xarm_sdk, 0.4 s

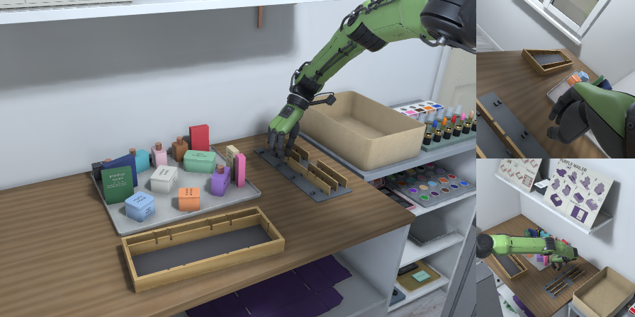R 65 -641 80, 2 1 -100, 95 32 3, 11, tips 15 33 124, 23 59 125, 6 60 125, -10 40 66. Base. Camera 660 292 662, -38 -79 -48, -90 42 2
arm.set_servo_cartesian([64.7, -641.0, 79.7, 178.6, -0.2, 108.5])
arm.set_gripper_position(99)
arm.move_thumb(15.3, 33.4, 124.3)
arm.move_index(23.2, 59.4, 125.0)
arm.move_middle(5.9, 59.8, 124.9)
arm.move_ring(-10.4, 40.1, 66.0)
base.move(0.0, 0.0, 0.0)

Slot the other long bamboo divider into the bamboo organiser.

arm.set_servo_cartesian([10.8, -656.5, 58.9, 180.0, -0.2, 93.8])
arm.set_gripper_position(98)
arm.move_thumb(15.2, 33.8, 123.6)
arm.move_index(23.3, 59.4, 125.0)
arm.move_middle(5.9, 59.7, 125.0)
arm.move_ring(-10.4, 40.1, 65.9)
